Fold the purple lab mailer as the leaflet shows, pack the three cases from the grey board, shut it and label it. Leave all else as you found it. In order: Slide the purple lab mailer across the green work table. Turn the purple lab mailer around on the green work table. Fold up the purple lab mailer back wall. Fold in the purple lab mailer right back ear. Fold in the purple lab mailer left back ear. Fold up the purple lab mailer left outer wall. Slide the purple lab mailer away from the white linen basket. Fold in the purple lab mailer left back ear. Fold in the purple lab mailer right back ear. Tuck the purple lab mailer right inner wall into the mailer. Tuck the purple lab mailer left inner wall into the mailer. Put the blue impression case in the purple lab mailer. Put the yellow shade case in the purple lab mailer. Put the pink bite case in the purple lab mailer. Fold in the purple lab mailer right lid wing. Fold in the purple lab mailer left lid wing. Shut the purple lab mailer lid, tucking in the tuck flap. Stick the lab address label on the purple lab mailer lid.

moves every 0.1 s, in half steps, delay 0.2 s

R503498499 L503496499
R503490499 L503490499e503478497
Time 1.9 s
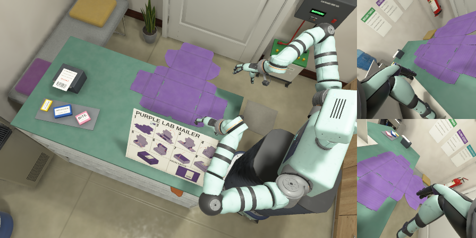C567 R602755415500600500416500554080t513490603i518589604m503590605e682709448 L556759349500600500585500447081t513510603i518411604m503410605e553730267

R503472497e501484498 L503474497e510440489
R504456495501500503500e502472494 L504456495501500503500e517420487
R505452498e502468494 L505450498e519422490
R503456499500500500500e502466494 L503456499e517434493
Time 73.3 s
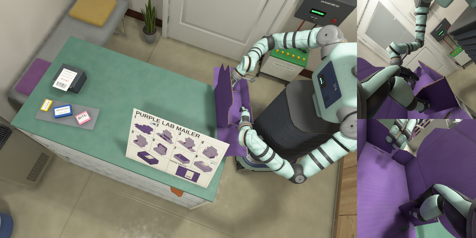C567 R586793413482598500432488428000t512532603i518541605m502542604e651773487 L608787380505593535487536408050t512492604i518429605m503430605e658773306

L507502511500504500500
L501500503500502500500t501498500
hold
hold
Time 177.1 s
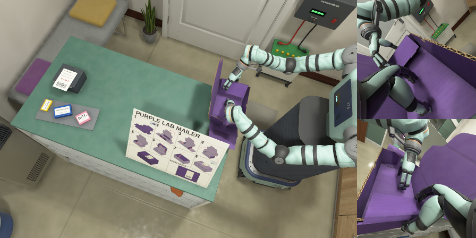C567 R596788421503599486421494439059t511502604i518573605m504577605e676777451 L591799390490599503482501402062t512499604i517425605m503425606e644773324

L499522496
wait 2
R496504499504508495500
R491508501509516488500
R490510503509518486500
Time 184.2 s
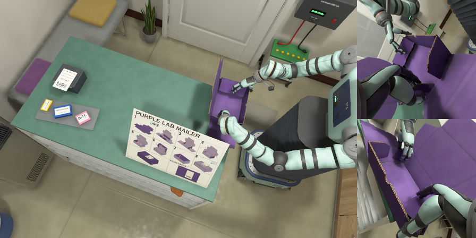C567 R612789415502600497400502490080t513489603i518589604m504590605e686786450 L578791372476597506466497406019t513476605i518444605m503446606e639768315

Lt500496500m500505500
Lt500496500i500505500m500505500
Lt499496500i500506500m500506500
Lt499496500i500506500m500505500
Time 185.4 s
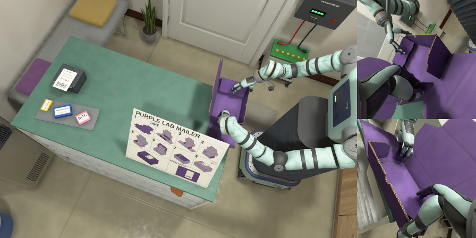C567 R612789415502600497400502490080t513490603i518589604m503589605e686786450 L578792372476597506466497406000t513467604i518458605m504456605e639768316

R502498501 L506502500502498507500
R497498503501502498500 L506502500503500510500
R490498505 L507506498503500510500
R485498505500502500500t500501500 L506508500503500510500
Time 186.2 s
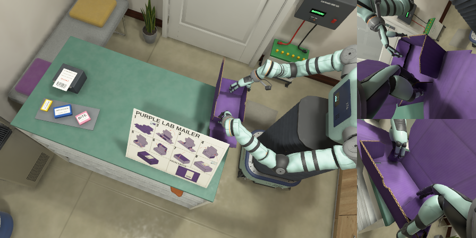C567 R608789416503600497400503493080t513489603i518589604m503589605e684785449 L580793373466594509467497406000t512467604i517458604m504457605e643773313

hold
Rt500502501
hold
hold
Rt501503501
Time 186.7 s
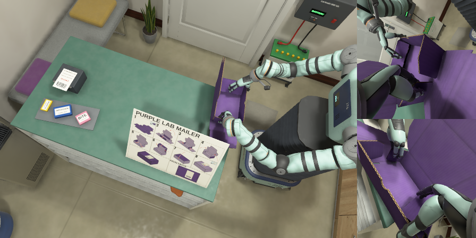C567 R607789416503600497400503493080t512488603i518589604m503590605e683784449 L580793373465593509467496406000t513467604i517458604m504457605e644774313

Rt501504501
Rm501500500
L501502503501494496500
R502498501 L503502510503480492500
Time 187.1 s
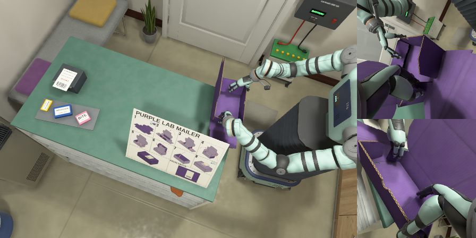C567 R607789416503600497400503493080t513490603i518589604m503590605e683784449 L580793373465593509467496406000t513467604i517458604m504457605e644774313

L503502514505472491500
Rt500501500m499499500 L502502513505472491500
L502502513505470491500
L502504513505468491500
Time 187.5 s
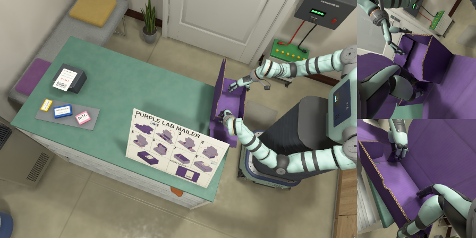C567 R607789416503600497400503493080t513491603i518589604m504590605e683784450 L580793375469595506484501401000t513467604i517458604m504457605e645776314

Rt500499500 L502506511506470489500e514514516
Rt500498500 L500506511508470490500
Rm499499500 L500508513508470490500
L498510510505470491500
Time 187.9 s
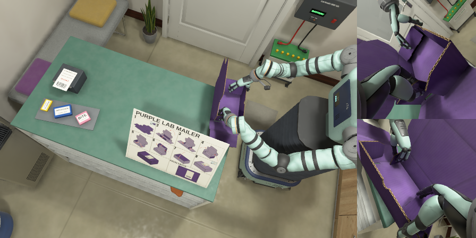C567 R607789416503600497400503493080t513490603i518589604m504590605e683784450 L580794378474597504508507401000t513467604i517457604m504457605e648779316

L497510509503470491500
L496512511504472489500
Rm499498500 L497514509505476491500
L498514506502482494500
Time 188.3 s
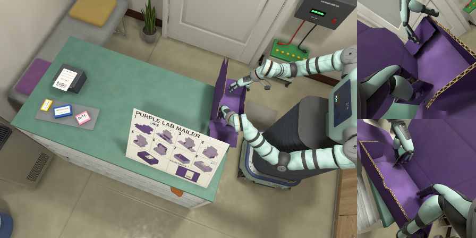C567 R608789416503600497400503493080t513489603i518589604m503590605e683784450 L580794380480598503530509405000t512466604i517457605m504457605e649780319

L499514504501490496500
hold
hold
Rm500499501
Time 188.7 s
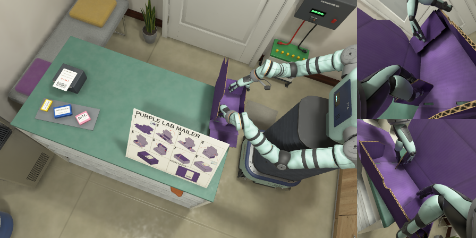C567 R607789416503600497400503493080t513489603i518589604m503589605e683784450 L579794381481598503539511408000t512466603i517457605m504457605e650780320

L503516499499500497500
R497500501 L503520499
R492500504499500502500
R488502504501500504500 L500518500
R485504505500500506500t499502501
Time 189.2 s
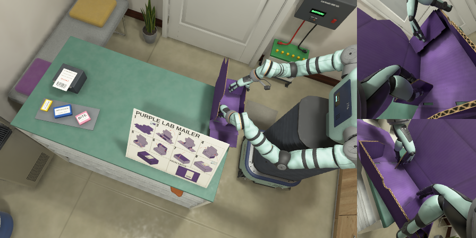C567 R607789416502600497400502493080t513488603i518589604m503588606e683784450 L580794381481598503539510408000t512466603i517457605m504457605e650781320

R487504506498500506500t499503501m500501500
R489504507499500504500
R492502505501500504500
Rt499504501m499501499
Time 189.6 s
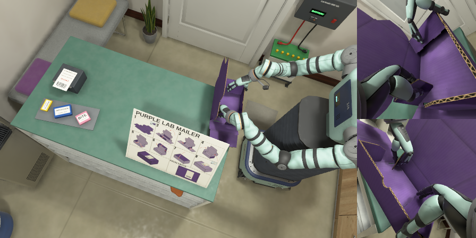C567 R604790417498600496400498492080t513488603i518589604m504589606e683784451 L580794381481598503539510408000t512466603i517457605m504457605e650780320

R497500501500500500500
R497502501t499504501
Rt499503501
hold
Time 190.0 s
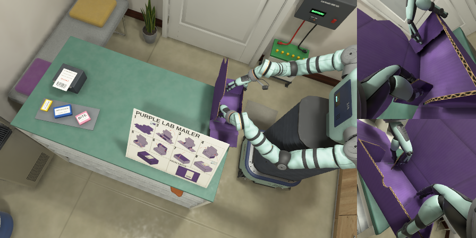C567 R604790417497600497400497492080t513489603i518589604m503590605e684784451 L580794381481598503539510408000t512466603i517457605m504457605e650780320

hold
R499502504500502494500
R501504504500506487500
R501506504501506485500m500500501
R501508504501506485500t499504501m500499501
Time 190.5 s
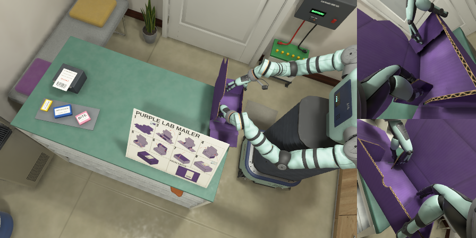C567 R604790418502600497400502494080t513489603i518589604m503591604e682783450 L580794381481598503539510408000t512466603i517457605m504457605e650780320

R501508503500508487500e491492497
R501508504500508487500m499498501e490490505
R502506505498508487500m499497501e489490507
R502506505500508489500
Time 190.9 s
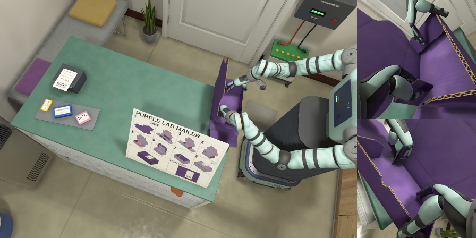C567 R605791418511599497401511499080t513491604i518589604m504592605e680781450 L580794381481598503539510408000t512466603i517457605m504457605e650780320

R500504506499508491500
R501504504499506491500t499501500m499496500e494492500
R501504504500504494500
hold
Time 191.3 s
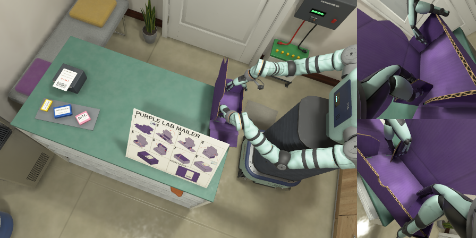C567 R606792419518598496402518504080t513491604i518589604m504590605e678780449 L580794381481598503539510408000t512466603i517457605m504457605e650780320

Rt499501500
hold
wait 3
Rt500502500m498499501
hold
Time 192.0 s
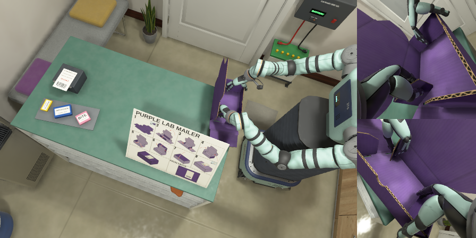C567 R606793419519598496402519505080t512491603i518589604m504589605e678780450 L580794381481598503539510408000t512466603i517457605m504457605e650780320

Rt500503500
R500500500m499499500
hold
hold
Rm499500500
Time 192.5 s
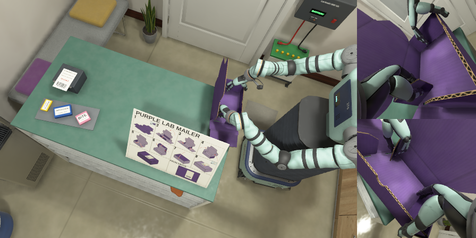C567 R606793419519598496402519505080t513494603i518589604m503589606e678780450 L580794381481598503539510408000t512466603i517457605m504457605e650780320

Rt501501501
R499500502501502498500
R501502504500508494500
R502502505
R506502506503496499500t500501500m500499500
R509500510503486503500
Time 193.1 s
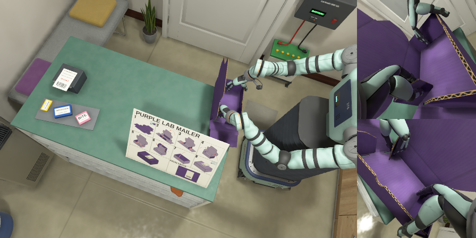C567 R606793419521598495403522508080t514494604i518589604m503590605e678780449 L580794381481598503539510408000t512466603i517457605m504457605e650780320

R511498510504480506500t500499500
R511498510505476508500t499496500
R507498511503470510500t499495500m499498500
R503498514501468509500
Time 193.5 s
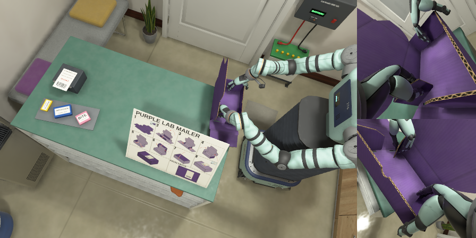C567 R608793422516599502402516491080t513492604i518589604m504590605e681781453 L580794381481598503539510408000t512466603i517457605m504457605e650780320

R500500517500468506500m499498500
R496502518498466506500
R493504519496466505500
R496504518497466503500t499502501m499498500
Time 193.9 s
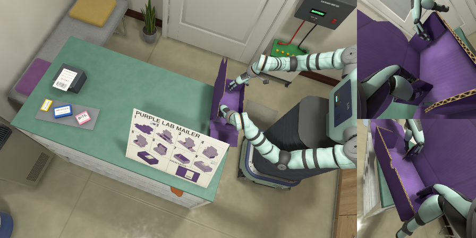C567 R608793425510599505405511469080t514488603i518589604m503590605e683780459 L580794381481598503539510408000t512466603i517457605m504457605e650780320

R496502516497466503500m499498500
R493502512496468505500t500503501i500499500m500498500
R490502511497470503500t500508502i500496501m500497501
R488502509497472501500t500515503i500491502m500495501
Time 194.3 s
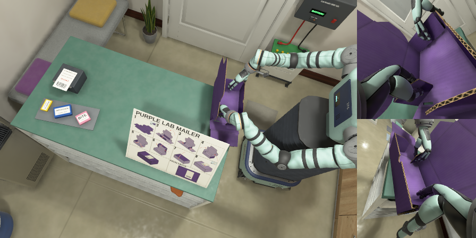C567 R607794428505600505416507445080t513491604i518588605m503588605e685779463 L580794381481598503539510408000t512466603i517457605m504457605e650780320

R487500506497474501500t500524503i500486503m500492501
R488500504497474501500
R487502506497474501500t501523500i499486502m500492501
R487500506497474501500t501513499i499492501e484492492
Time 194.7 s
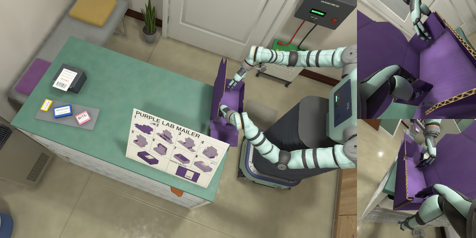C567 R605794429503600503430505428055t513511607i518576607m504583606e682777464 L580794381481598503539510408000t512466603i517457605m504457605e650780320

R489500507497474501500t501516497i499489500m499493500
R489502507499476502500t500509498i500492500
R490500505499478502500t500496500i500498500m500498500
R490500503500478500500t499485500i500502498m500496499
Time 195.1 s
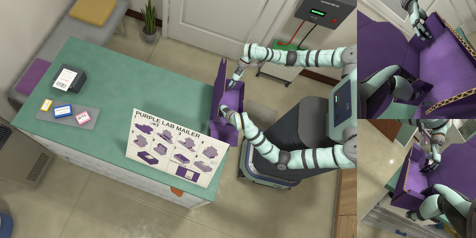C567 R602795431501600502448502415028t514530605i518566608m503575606e679774462 L580794381481598503539510408000t512466603i517457605m504457605e650781320

R491500501500482500500t499476499i500507497m500499499
R492500499500484500500t499486499i500502497m500495499
R492498497500484500500t500491499i500503498m500498500
R492498497500484500500t500500499i500498499m500494500
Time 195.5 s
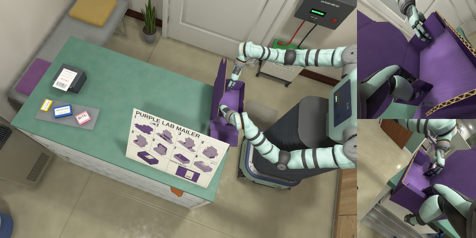C567 R600795431501600502460502409049t513510605i518571606m504573605e675771461 L580794381481598503539510408000t512466603i517457605m504457605e650781320

R492498499500482500500i500498500m500494500
R492500497501482498500t500504500i500495500m499500500
R492500497501484498500t500507500m500499500
R492500499500484500500t501515498i500491499m500496499
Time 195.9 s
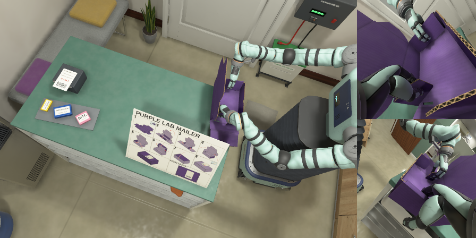C567 R599795430501600502473502404045t513511604i518568605m504569605e671767460 L580794381481598503539510408000t512466603i517457605m504457605e650781320

R492498499500486500500t502525494i500484497m500491498
R494498498500490500500t502523493i499484497
Rt502520493i499484497m500493499
Rt501509497i499490498m500497500
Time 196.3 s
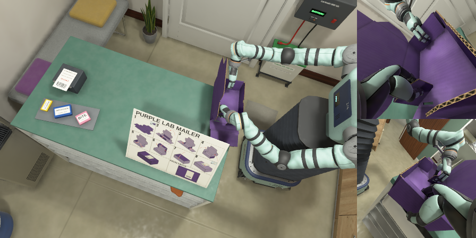C567 R597795430501600502483502401014t515533600i518558604m503562604e668764458 L580794381481598503539510408000t512466603i517457605m504457605e650781320

R499496497t501510496i500490497m500497499
R499494496t501516493i500486495m500493498
R499494496t502519491i500482494m500488498
Rt502520490
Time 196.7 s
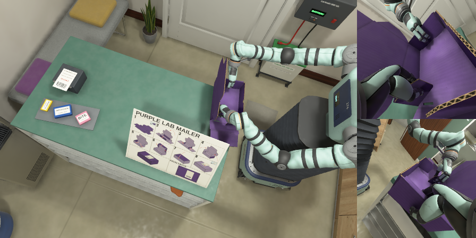C567 R597795430501600502483502401008t514535600i517553603m503558603e668764458 L579794381481598503539510408000t512466603i517457605m504457605e650781320

R498494493t502521489i499483494m500492499
Rt502523488i499482493
R498494495t503525487m501493498
R498494495t503526486i498482493m501492498
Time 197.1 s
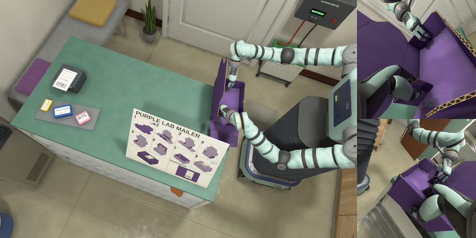C567 R597795429501600502483502401004t514534601i519550604m503551603e668764458 L579794381481598503539510408000t512466603i517457605m504457605e650781320

hold
hold
hold
R497502497502498513500
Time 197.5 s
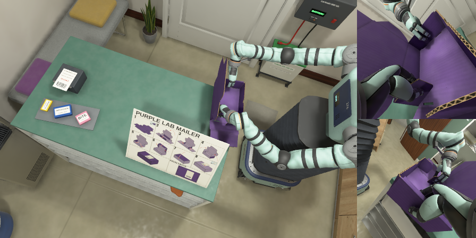C567 R597794429501600502483502401003t515534602i520549605m504551604e668764457 L580794381481598503539510408000t512466603i517457605m504457605e650781320

R494508498501496528500t501520490i496486494m500495498
R494510500500496534500t500517492i497489495m500497498
R492516499500498534500t500514494i498491496m500498498
R490520498500496534500t500511496i499493498m500498499
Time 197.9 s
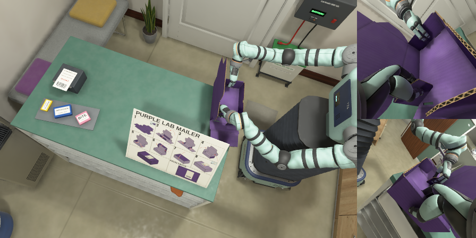C567 R596795430484599502485499401003t515534602i518549605m504551604e673770459 L580794381481598503539510408000t512466603i517457605m504457605e650780320

R487522500501496532500t500510497i499495499m499499500
R489522500501498526500t500509497i499496499
R491518501500498519500m499500500
R496516501498498510500t500508497i500497499
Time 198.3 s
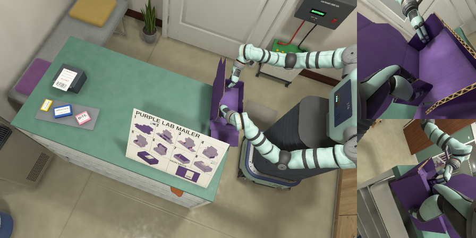C567 R594798430460591501488496401005t514532603i517549605m503551604e679777458 L580794381481598503539510408000t512466603i517457605m504457605e650780320

R497520501
R496524501499500502500
R497526501t500507498i500495498
R497526503
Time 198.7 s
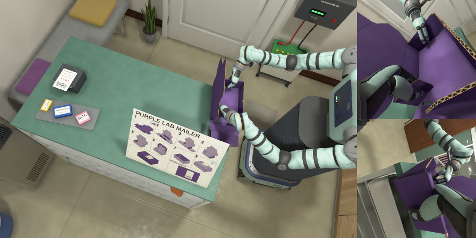C567 R593798430457590500488495401006t514531603i517549605m503551604e680779458 L580794381481598503539510408000t512466603i517457605m504457605e650780320

hold
R497524503499498504500
Ri500497499
hold
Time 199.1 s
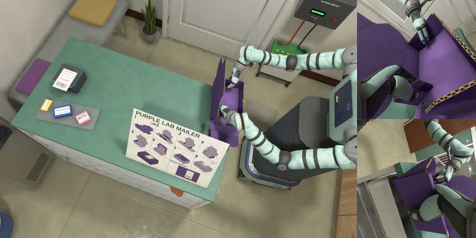C567 R594799429458591500488495401006t513530603i518548604m503551604e680779458 L580794381481598503539511408000t511466603i517457605m504457605e650780320

hold
R497520503t502517494i499492497m501497499
R497516503t503527486i499484492m501493497 Lt504476488i499516492m500509495
R497512503t504529484i499483491m501493496e506508489 L499516502t501491497i500506498m500503499
R497508503t504530484i499482491m500492497e503508491 L499514502t500501500i500499500m501500500
L499512502i500499500m501499500
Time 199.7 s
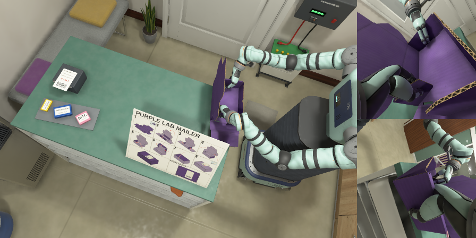C567 R593799430458591500488495401003t513532603i517548604m504549603e680779457 L580794381481598503539510408000t511466603i517456605m502456605e650780320

Ri498482491 L499504502i500501500m501501500
R499508502 L502496501498502499500i500500499m500500499
L505494498498506499500t500502500i500498500m500497500
L506496496498510499500t501509500i500489500m500489500
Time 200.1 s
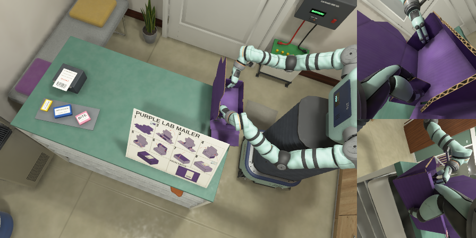C567 R593799430457590500489494401003t514532603i518548604m503549604e681779457 L580795381482598502538509408001t511469604i517455605m504455605e650781320

L505496493497512501500t502505500i500493500m500493500
L505496493497512501500t502510500i500492500m500492500
L506492494498512499500t502506500i500497500m500497500
L505470491496516501500t501509500i500493500m500493500
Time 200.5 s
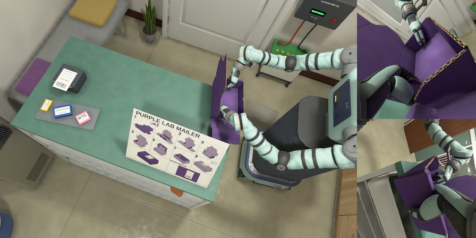C567 R593799430457590499489494401003t514532603i517548604m503549604e681780457 L581795380482598502530508405016t512475604i517447605m504447605e649780318

L506444489497520503500t500502500i500496500m500497500
L519426483497522503500t499503500i500495500m500495500
L532422475495522502500e479476482
L553456466496514499500t500500501e500500470
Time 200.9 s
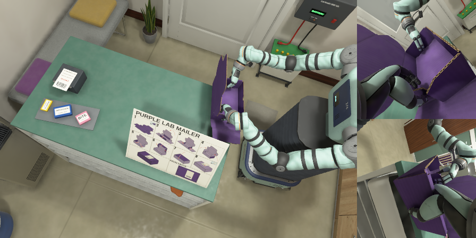C567 R593799430456590499489494401003t514532603i517548604m503549604e681780457 L583784377481598502516505401028t513482604i517442605m504442605e645775316

L567498462498506493500m499500500e523522459
L550528473499502491500t500495500i500503500m500502500e529528472
L524548487t500497500i500501500m500502500e527528491
L510552497500500494500t500495499i500502500e523524502
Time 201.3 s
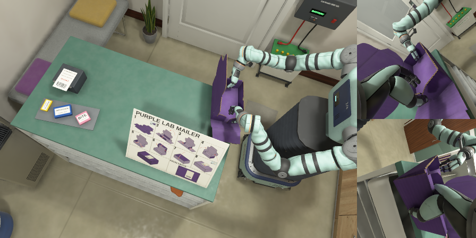C567 R593799430456590499489494401003t514532603i517548604m503549604e681779457 L594781371483598502509503400029t513481605i518440605m503440605e648778309

L503544499t499500500e517518506
L501524498499500497500t500501500
L503508499
hold
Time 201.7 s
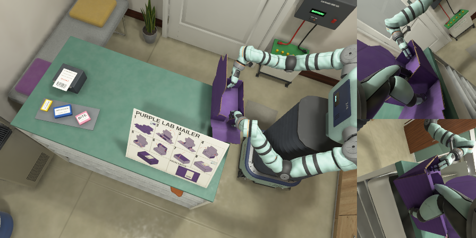C567 R593799430456590499489494401003t514532603i517548604m503549604e681780457 L595791370486599501509503400024t512478604i517442605m504442605e652782309

Lt500499500i500502500m500502500
Lt500496500i500504500m500505500
hold
Lt500496500i500504500m500505500
Lt500497500i500504500m500505500
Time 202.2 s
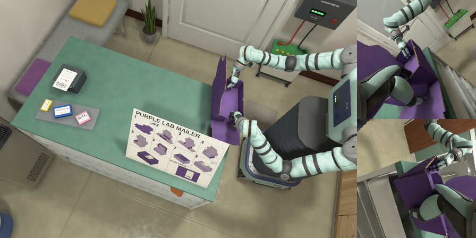C567 R593799430456590499489494401003t514532603i517548604m503549604e681780457 L595791370486599501509503400020t512477604i517445605m504444605e652782309

Lt500497500i500504500m500505500
Lt500497500i500504500m500505500
Lt500497500i500504500m500505500
Lt500496500i500504500m500505500
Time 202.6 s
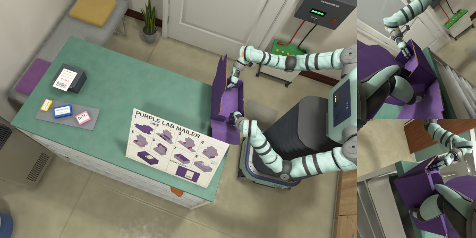C567 R593799430456590499489494401003t514532603i517548604m503549604e681780457 L595791370486599501509502400010t513473604i517450605m504451605e652782309

Lt500496500i500505500m500505500
Lt500496500i500505500m500503500
Lt500496500i500505500m500500499
Lt500496500i500500499
